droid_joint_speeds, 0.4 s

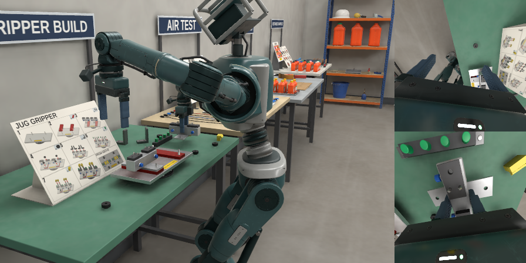R joints 100 102 -116 129 -101 79 44, 270 -408 74, -1 1 -100, -27 -96 -1, 40. L joints 143 72 -122 106 -71 104 -103, 381 382 316, 0 0 -100, 71 -71 0, 110. Torso joints 388. Base. Camera 65 1425 578, 7 -96 -27, -100 -8 0

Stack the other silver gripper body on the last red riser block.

[0.06, -0.72, 0.23, 0.01, 0.30, 0.13, -0.42, 1.00, 0.00, 0.00, 0.00, 0.00, 0.00, 0.00, 0.00, 0.00, 0.000, 0.000, 0.000, 0.000]
